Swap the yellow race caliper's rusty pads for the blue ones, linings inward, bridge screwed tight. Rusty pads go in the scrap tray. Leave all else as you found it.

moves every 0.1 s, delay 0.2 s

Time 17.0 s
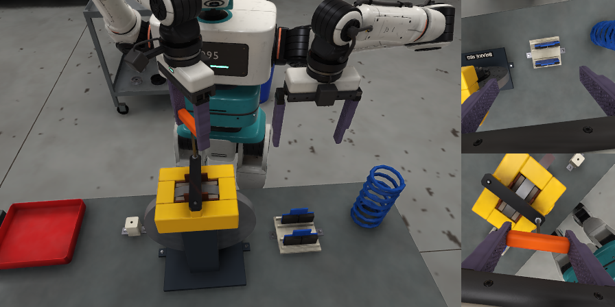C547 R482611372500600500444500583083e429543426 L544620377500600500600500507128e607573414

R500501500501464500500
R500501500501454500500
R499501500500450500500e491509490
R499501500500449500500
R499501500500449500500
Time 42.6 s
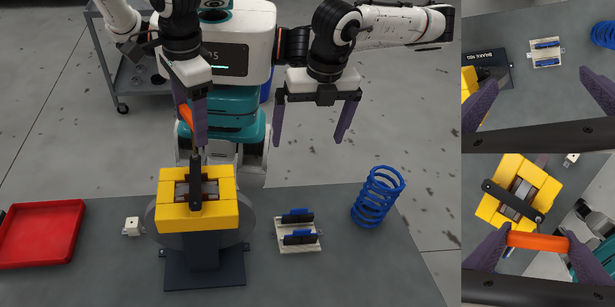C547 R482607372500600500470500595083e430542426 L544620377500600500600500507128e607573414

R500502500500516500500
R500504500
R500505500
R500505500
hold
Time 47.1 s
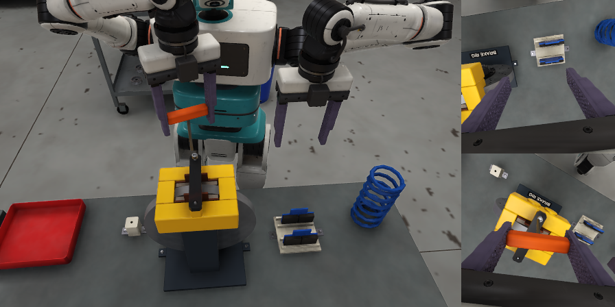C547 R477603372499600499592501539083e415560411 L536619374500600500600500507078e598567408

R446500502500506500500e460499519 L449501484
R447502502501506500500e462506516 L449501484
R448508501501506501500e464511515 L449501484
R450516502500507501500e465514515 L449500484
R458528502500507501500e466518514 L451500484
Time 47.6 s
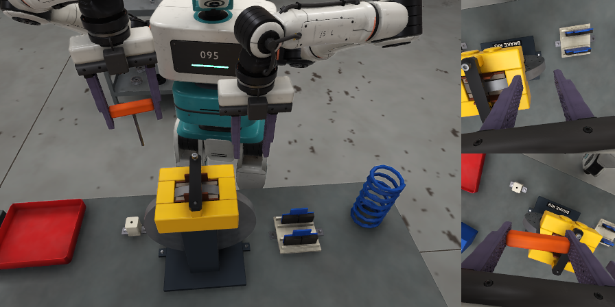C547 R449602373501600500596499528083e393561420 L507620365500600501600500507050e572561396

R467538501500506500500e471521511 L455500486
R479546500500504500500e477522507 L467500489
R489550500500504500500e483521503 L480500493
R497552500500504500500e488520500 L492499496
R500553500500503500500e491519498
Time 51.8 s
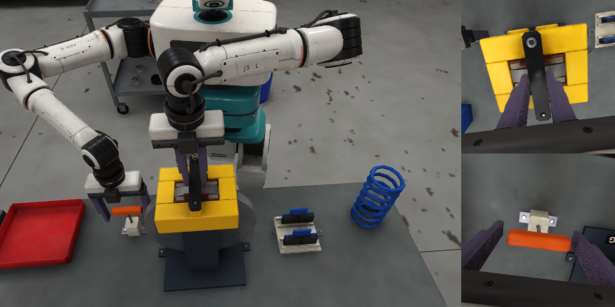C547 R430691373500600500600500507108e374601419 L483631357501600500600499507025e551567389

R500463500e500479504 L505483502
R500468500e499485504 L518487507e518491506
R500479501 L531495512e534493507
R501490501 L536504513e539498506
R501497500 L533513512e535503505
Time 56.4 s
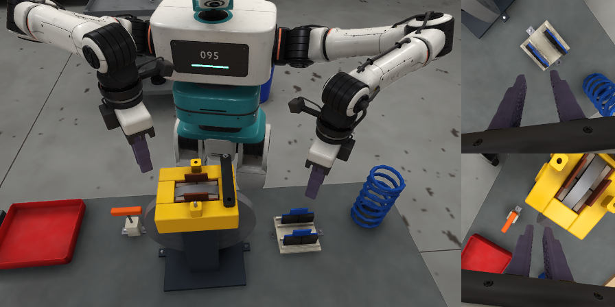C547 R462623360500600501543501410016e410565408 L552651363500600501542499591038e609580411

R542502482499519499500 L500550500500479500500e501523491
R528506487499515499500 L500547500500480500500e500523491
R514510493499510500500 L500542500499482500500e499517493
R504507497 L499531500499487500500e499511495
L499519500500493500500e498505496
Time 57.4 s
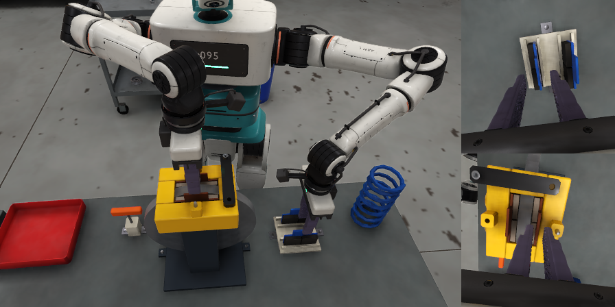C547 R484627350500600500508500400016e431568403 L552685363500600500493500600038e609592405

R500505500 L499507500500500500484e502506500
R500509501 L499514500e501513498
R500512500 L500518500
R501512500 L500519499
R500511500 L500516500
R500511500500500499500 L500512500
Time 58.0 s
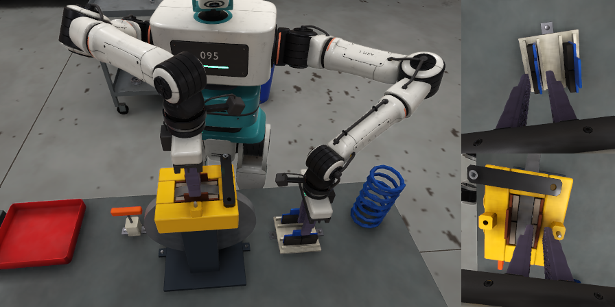C547 R484631350500600500508500400016e430570402 L552692363500600500493500600022e608597404

R500510500 L500506500
R500508500
R500504500 L500500500
hold
hold
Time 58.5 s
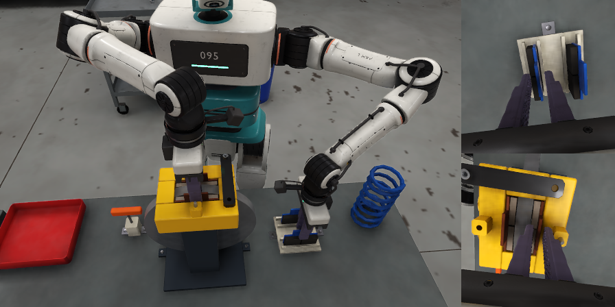C547 R484636350501600500508500400016e429571401 L552696363500600500493500600022e608598403

R500500500500500500484 L500500500500500501478
hold
hold
hold
hold
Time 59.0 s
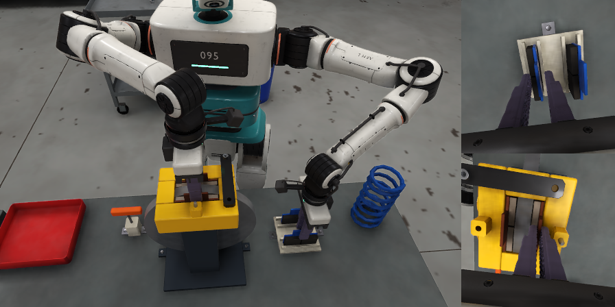C547 R484636350501600500508500400004e428571401 L552696363499600500493500600010e608599403

hold
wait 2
R500494500 L500493500
R500485500 L500484500
R500470501 L499468500499503500500
R498454501 L499454501499508500500
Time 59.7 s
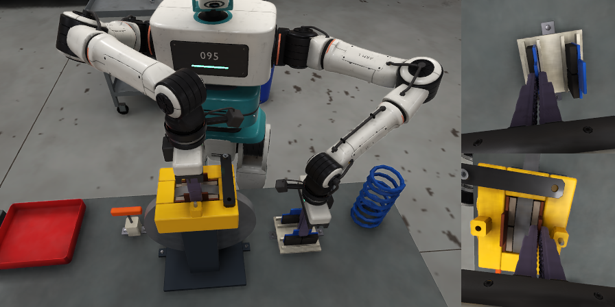C547 R484636350500600501508501400004e429571402 L552693362499600501493499600004e609598404

R487451502 L500447502500518500500e503481508
R473448503 L500447502500527500500
R454462505e473484513 L499447501500531500500
R449489507e461493511 L498447501500532499500
R447503505e456499512 L499448499500532500500
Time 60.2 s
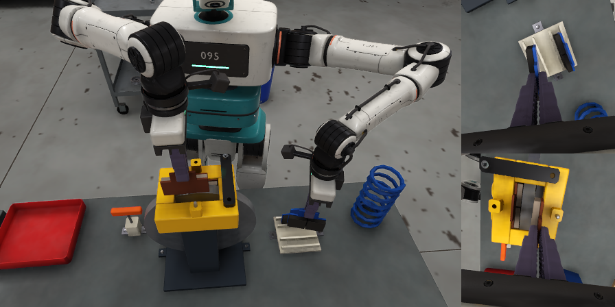C547 R473615351501600499508499400004e423563406 L552666363499600500531500595004e611589409

R447502505e458502513 L500447499500532500500
R447500506e460504515 L500447501500532500500
R447499506e463504517 L499447500499532500500
R448500505e467504517 L495451499499533500500
R448499505e469505517 L490455498500533500500
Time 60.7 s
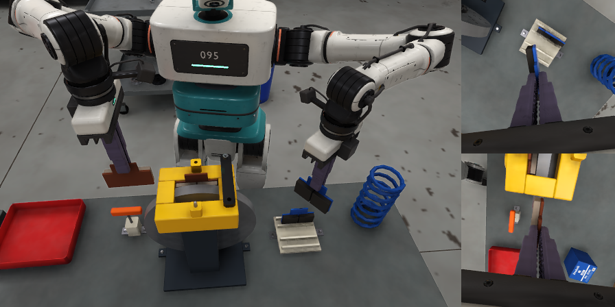C547 R444616354501600500508500400004e400564414 L552636363499600501581500559004e609581410

R448499505e471507517 L484461497500533499500
R448499505e474506519 L478467496500534500500
R448499505e476507518 L471474495500534500500
R448499505e478508517 L465481494499533500500
R448499505e481508516 L458488493499533500500
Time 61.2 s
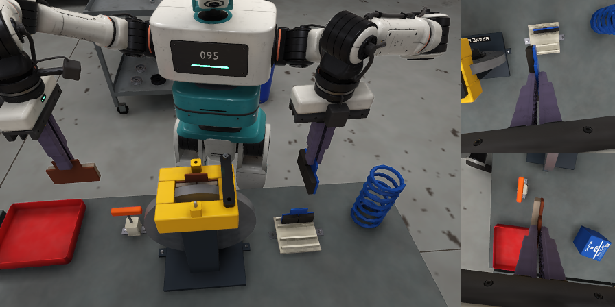C547 R415616356501600500508500400004e384568423 L542616361500600501600500498004e598572404

R448499505e483508515 L453493492500533500500
R448501505e485508514 L450497491500532500500
R449504505e487509513 L449499491499532501500
R451510505e487511512 L449499491499532501500
R454518505e487514511 L448499492500532500500
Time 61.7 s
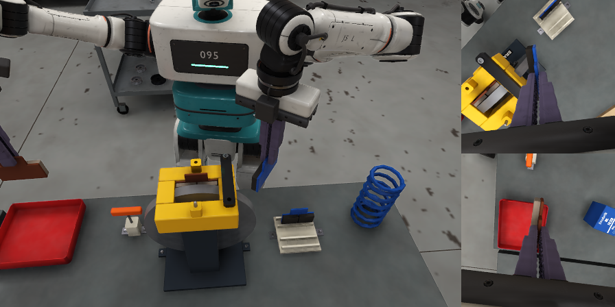C547 R385617359501600500508500400004e375572430 L515613356501600501579500439004e576568393

R460529504e487517510 L448499492500531500500
R467538503e488517509 L450501491499531501500
R478544502e489517508 L459507492499531501500
R488547501e490518507 L470514495499529500500
R495549501e491519505 L484515497500521500500
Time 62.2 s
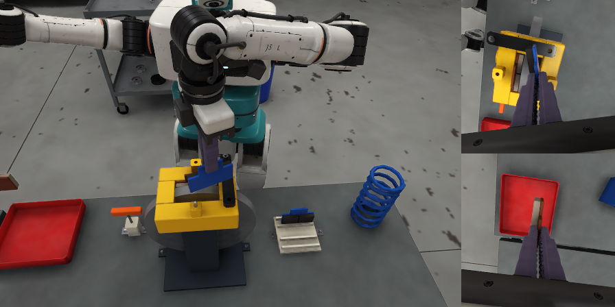C547 R365635361501600500508500400004e368581435 L488615351501600501530500405004e550570387

R499550500e493519503 L495514499500513500500
R500551500e495518500 L501508500500506501500
R501550501e496518498
R501547501e498515496
R500543500e500510496
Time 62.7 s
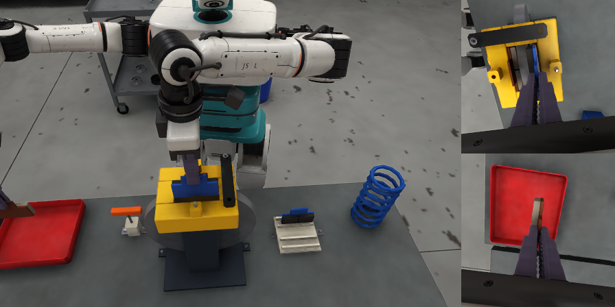C547 R364664361501600500508500400004e364592436 L484621351501600500507500400004e547573386

R500531500
R501518501
R501507500
R500501500
hold
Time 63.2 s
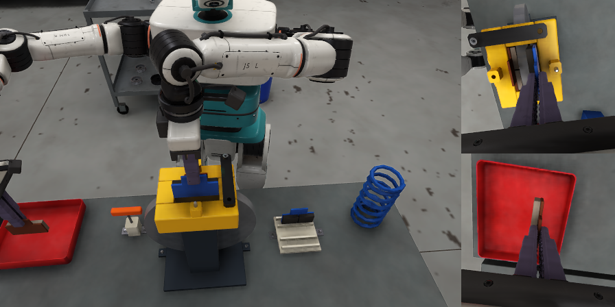C547 R364680361501600500508500400004e364596434 L484621351501600500508500400004e547573386

hold
R500504501 L500503500
R500512501 L500507500
R500522501 L500510500
R500529501 L500512500
R499526501 L500514501
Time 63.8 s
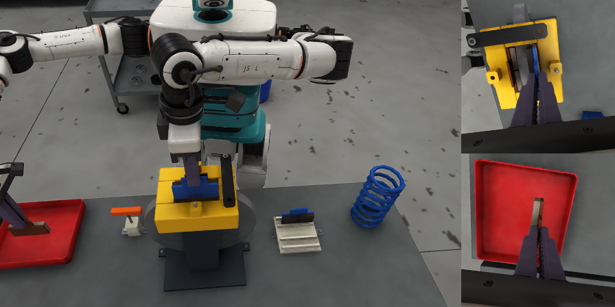C547 R364684361501600500508500400004e364598433 L484623350501600500508500400004e548575385

R499519500 L500515501
R500512500 L500516500
R501509501 L500515500
L500511501
R500500500 L500507501
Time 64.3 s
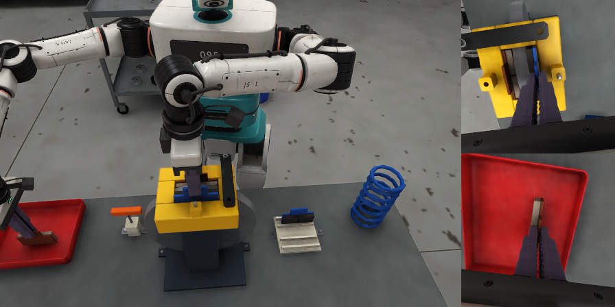C547 R363696361501600500508500400004e365603432 L483632350501600500508500400004e550579383

L500503500
hold
hold
L500499501
R500488500
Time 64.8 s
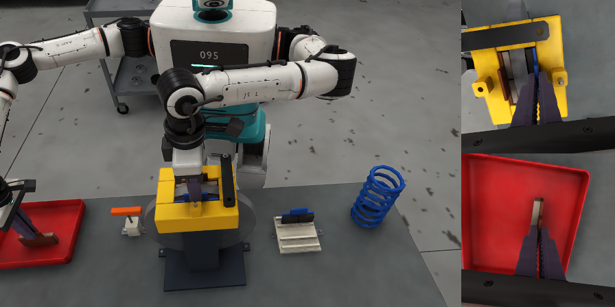C547 R363697361501600500508500400004e365603431 L483635350501600500508500400004e550580382

hold
R500495500
hold
hold
hold
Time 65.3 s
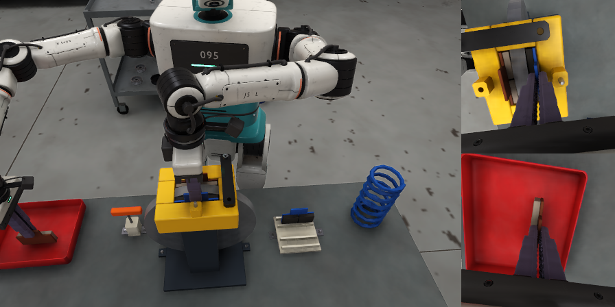C547 R363695361501600500508500400004e365602432 L483636350501600500508500400004e550580382

hold
R501510500500500500512 L501500500499501500512
hold
hold
L500499500
hold
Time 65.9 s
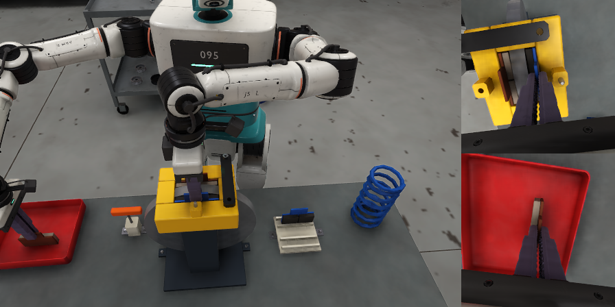C547 R364697361501600500508500400016e365603431 L484636350501600499507499400004e550580382

hold
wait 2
R500498500 L500494500
R500492500 L500485500
R500475500 L502472502
R500459500 L508466504
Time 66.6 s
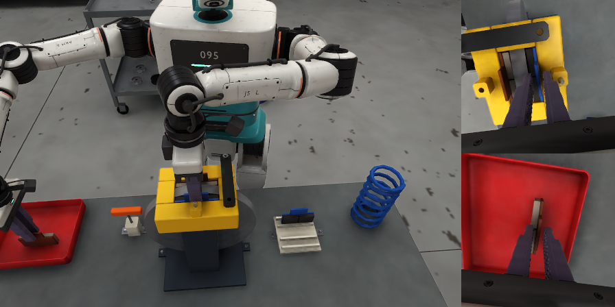C547 R364696361501600500508500400016e365603432 L484633350501600500507500400016e550579383

R500450501 L524476511
R501447501 L540492517e543495504
R501446500 L548500519e551498507
R500447500 L548501520e550502509
R500447500 L548500520e549498515
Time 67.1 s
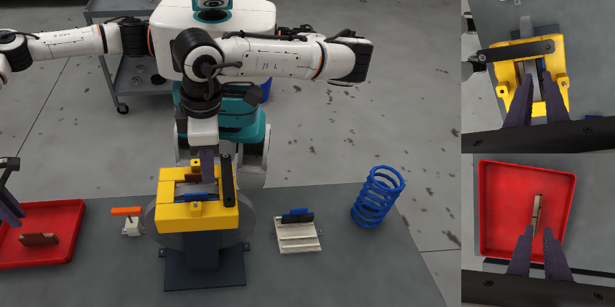C547 R364672361501600500508500400016e363594436 L496622356501600499507499400016e566574386

R502447500 L548500521e547495520
R507448500 L548501521e545500522
R513450500 L548501521e543506522
R523456500 L548502520e541511523
R533462500 L547504520e539513525
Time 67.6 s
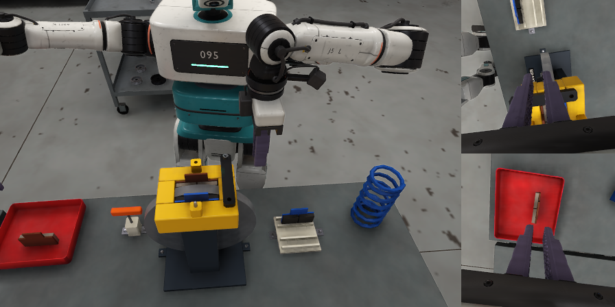C547 R366642361501600500508500400016e366583436 L523622367500600499507499400016e592575397

R543472501 L545512519
R549483501e510485495 L542520518
R552492501 L534532514
R553497501 L525541511
R553500500 L515546507
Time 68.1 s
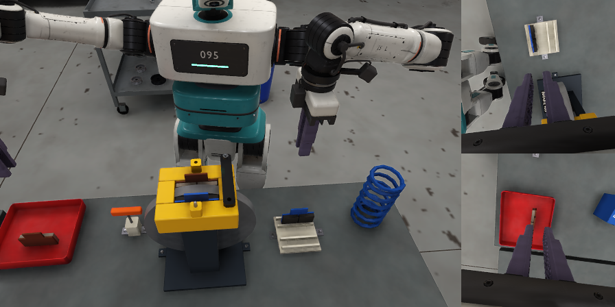C547 R388626362500600500508500400016e372575433 L547629378500600499507499400016e612586412

R554501500 L507549503
R554501501e517489486 L503551501e506515506
R553500501 L501551500e504515503
R553499501 L500550500
R554500501 L500550500
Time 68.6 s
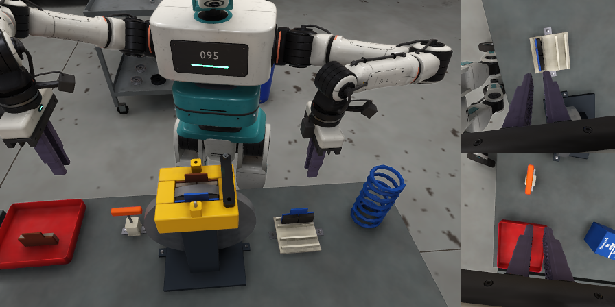C547 R418626362500600500508500400016e380570425 L553656380501600500507500400016e618597417

R553500500 L500548499
R553500500 L500543500
R553500501e532490484 L500531500
R553500501 L500519500
R553500501 L500509500
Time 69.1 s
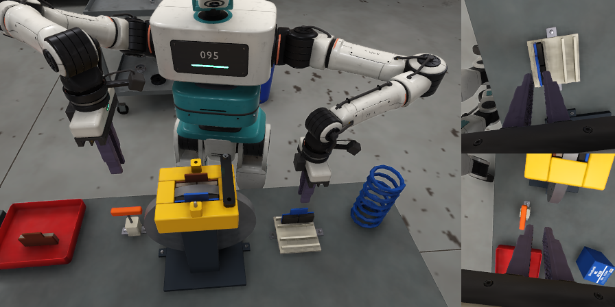C547 R447626363500600500508500400016e396565415 L553682381501600500507500400016e618605416

R553500501
R551500501
R546501501
R531506500
R515509500
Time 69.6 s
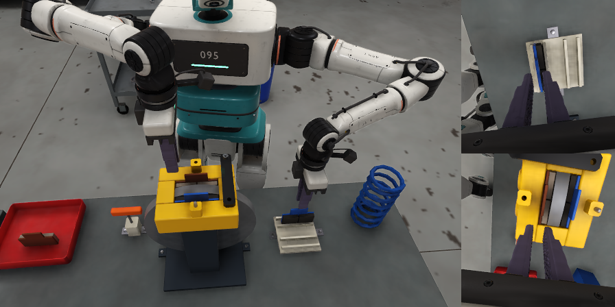C547 R476626364500600501508501400016e418564407 L553686380501600500507499400016e618605416

R504506500
hold
hold
hold
R500505499 L500507500501499500506
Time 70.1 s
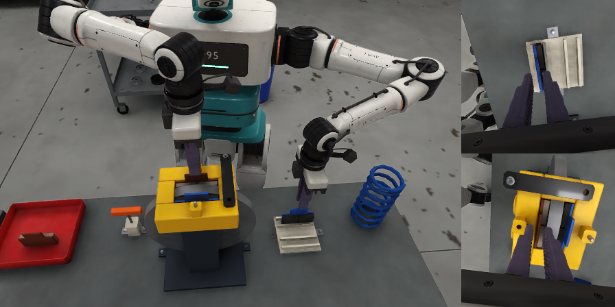C547 R483629364500600500508500400016e420565406 L553686380501600499507499400016e618605416

R500510499e501500500 L499513500
R500512499500501501500e501500500 L499517500
R500511500 L499518500
R500511501500500500500 L500516500
R499510500 L500512500
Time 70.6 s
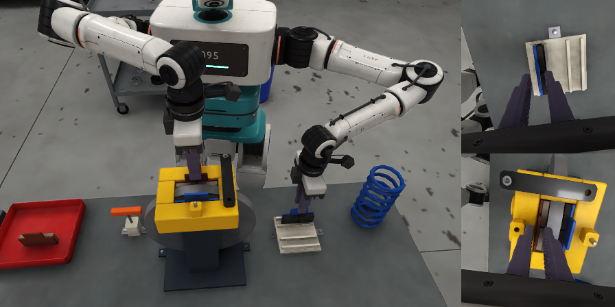C547 R483633364500600500507500400016e421565405 L553693380501600501508501400022e617607414

L500506500
R500501500
hold
hold
R500500500500500500484 L500500500500499500478
hold
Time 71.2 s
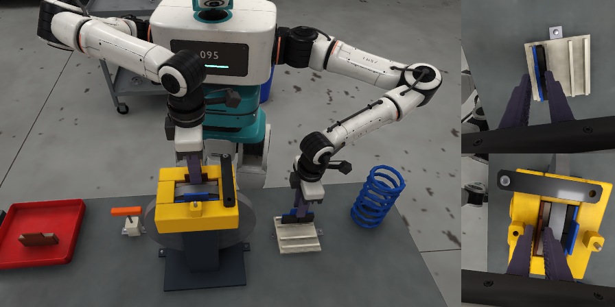C547 R483636364500600500507500400016e420567405 L553696380501600500508500400022e617608414

hold
hold
hold
hold
hold
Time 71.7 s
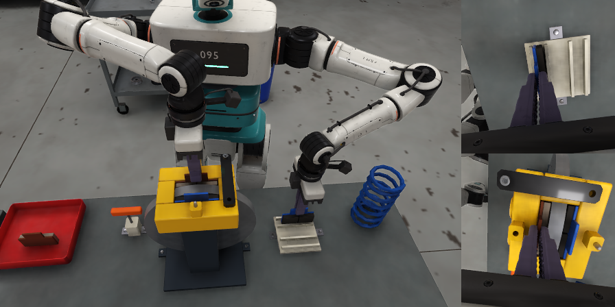C547 R483636364500600500507500400004e420567405 L553696380501600500509500400004e617608414

hold
R500494500 L500492500
R500485500 L500482500
R500470500 L500467499
R498457501e502491505 L499454501e504484506
R487458503e495484511 L499447501e503482506
R473459505e483482516 L500445500e502484504
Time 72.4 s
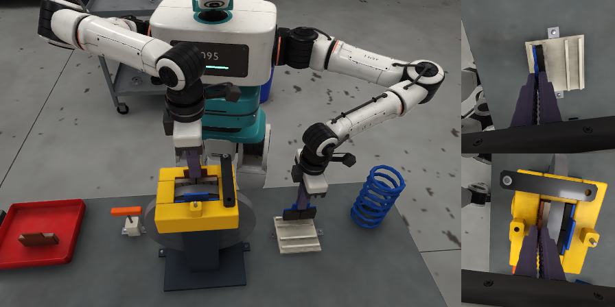C547 R483627364500600501507501400004e421565406 L553683380500600501509501400004e618604416

R457473507e470490515 L499445501e500485503
R451494508e459500515 L499446500e499484501
R447502507e456504517 L499446499500500500500
R447500508e458505519 L499445500
R448499509e461506520 L499445500
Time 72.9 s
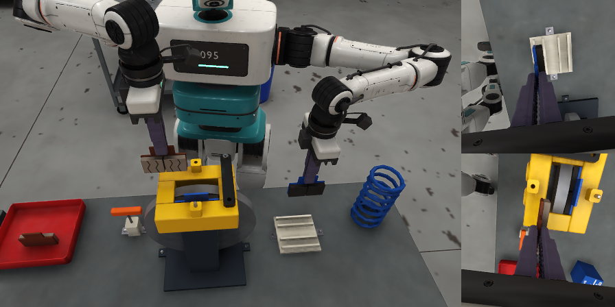C547 R460617367500600500507500400004e403561414 L553653380500600500508500400004e618595417

R448499509e464507521 L498446499
R448499508e465509523 L491448498
R448499508e468510523 L483451496500501500500
R448499508e471511524 L471458493e474467483
R448499508e473512524 L461467491e468462484
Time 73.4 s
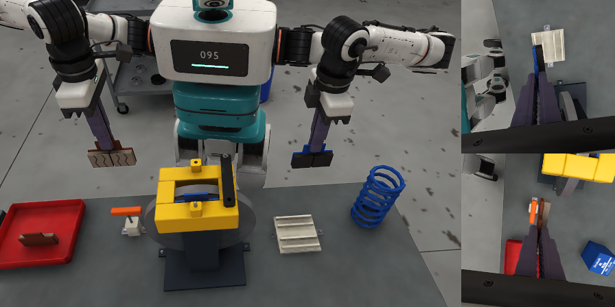C547 R431617371501600500507500400004e382566426 L549623379500600501508501400004e611583411

R448499508e475513524 L454479489e463465484
R447499508e478513523 L449489488e460474481
R448499508e481513523 L448496488e458482479
R449499507e483512521 L447499487e456487480
R449500508e485513520 L448499487e454490482
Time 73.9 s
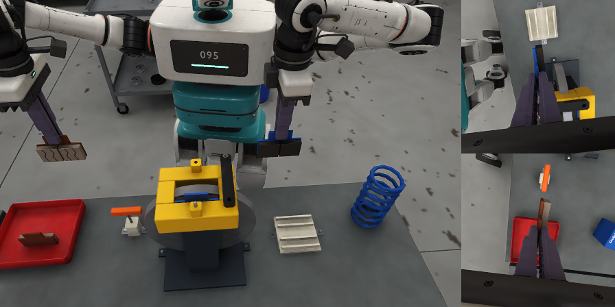C547 R402617375501600500507500400004e369573439 L523613373501600501508501400004e589567400

R448503508e486513519 L448499488e452492485
R450510507e487515518 L447500488e451495487
R454518507e488516517 L448501488e450498489
R460529506e489519516 L454507489e455502492
R467537505e490520515 L462514491e464505494
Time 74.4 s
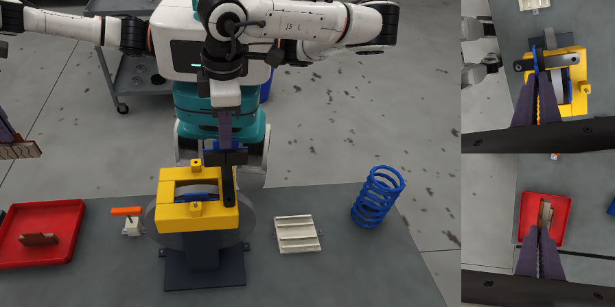C547 R374622379501600500507500400004e361581449 L494613366501600501508501400004e562563392

R478543503e491521514 L478517494
R487547502e493518511 L493515497
R495549501e495516509 L501509499
R499550501e496515506
R500551500e497513504
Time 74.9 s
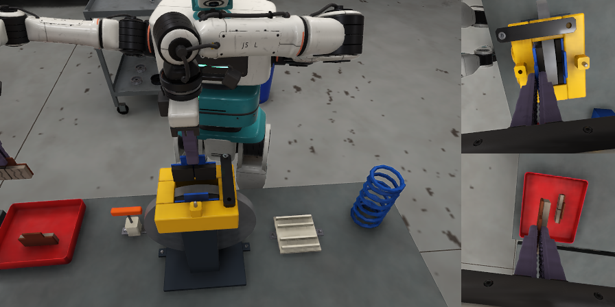C547 R362647381500600500507500400004e357592455 L483621364500600501508501400004e552566389

R500551500e498511501
R500548501e499510498
R501543500e500508496
R501531500e500507496
R500519500e500504497
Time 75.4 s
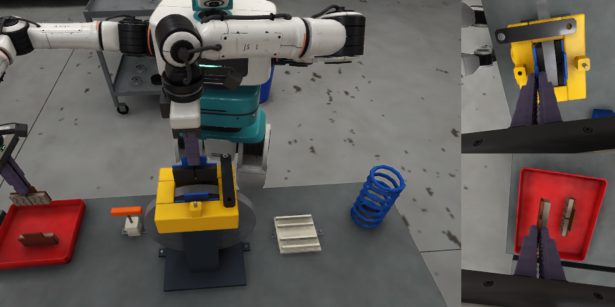C547 R362675381500600500507500400004e356598455 L483621363500600501508501400004e552566389

R500508500e500502498
Re500501499
hold
R500498501
R500499501 L500499501
R500504501 L500503501
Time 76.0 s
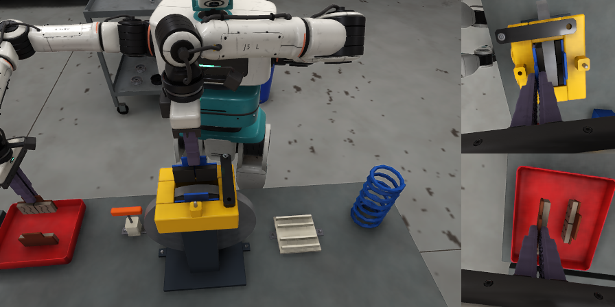C547 R362681381500600500507500400004e356599454 L483621363500600501508501400004e552566389

R500511501 L500507502499501499500
R500521500 L501510501
R500527500 L500512501500500500500
R501524500 L500514500
R501517500 L500515500
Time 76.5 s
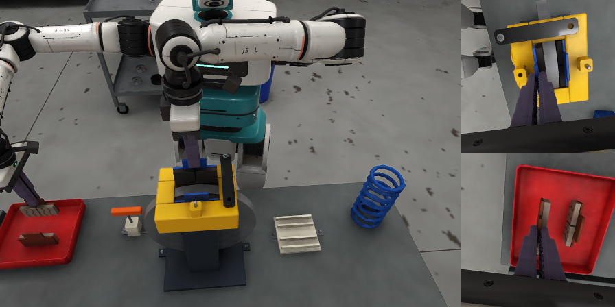C547 R362688381500600500507500400004e356601453 L483625364501600500507500400004e553567388

R500512500 L501516500
R500509500 L501516501
R500504500 L500512500
R500500500 L500508500
hold
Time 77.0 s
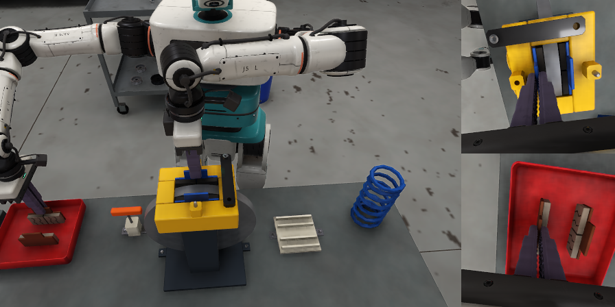C547 R362697381500600500507500400004e357603451 L483634364501600500507500400004e554572386

hold
R500492500
hold
L501499501
hold
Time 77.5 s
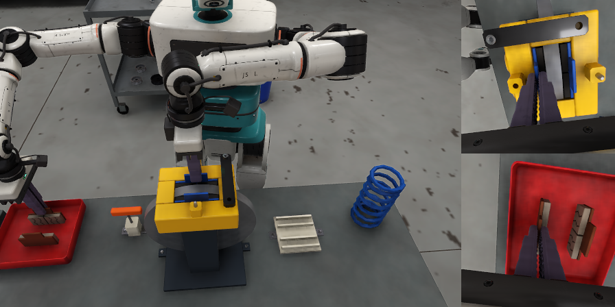C547 R362696381500600500507500400004e357602451 L483636364501600500507500400004e554572386

hold
R500506500500500500540 L500500500500500500512
R500506500500500500540
R500502500500500500540
R500499500500500500540
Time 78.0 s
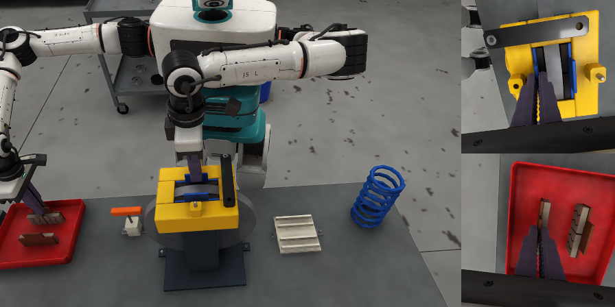C547 R362697381500600500507500400004e357603451 L483636364501600500507500400004e554572386

R500499500500500500540
R500500501500500500540
R500501501500500500540
R500500500500500500540
R500500500500500500540
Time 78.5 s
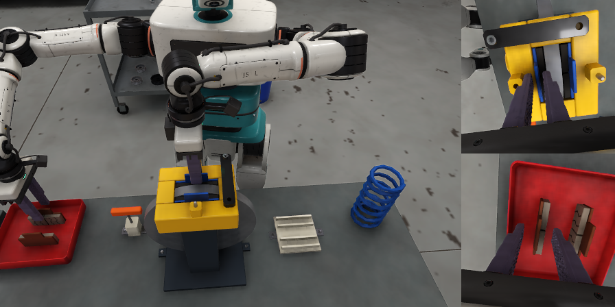C547 R362697381500600500507500400044e357603451 L483636364501600500507500400016e554572386

R500500500500500500540
R500500500500500500526
hold
hold
hold
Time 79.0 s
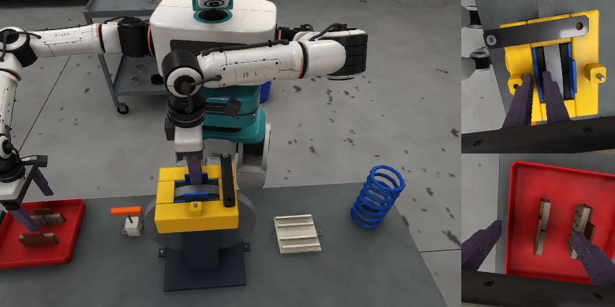C547 R362697381500600500507500400112e357603451 L483636364501600500507500400016e554572386

R500497500 L500492500
R502492500500499500500 L501484500500499500500
R507480500500495500500 L503478500500491500500
R515471499500490500500 L507477500500482500500
R529474496500481500500 L511485500500473500500e508488507
R541481495500473500500 L513495500500467500500e511489507
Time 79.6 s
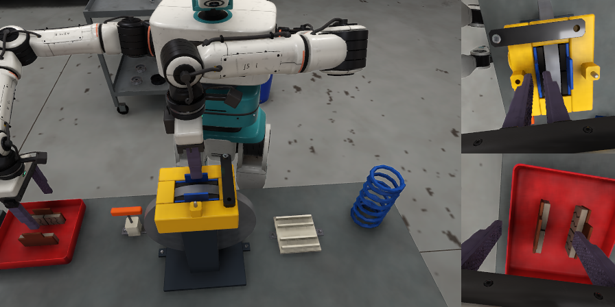C547 R364691381500600500513500401112e356601453 L484628364501600500517500401016e555568388

R547485494500469500500 L513499500500466500500e512492506
R547487494500469500500 L513500500500466500500e512493506
R547488495500469500500 L513500500500465500500e511493506
R546490495500469500500 L514499500500465500500e512493506
R546493494501469500500 L513500500500465500500e511493507
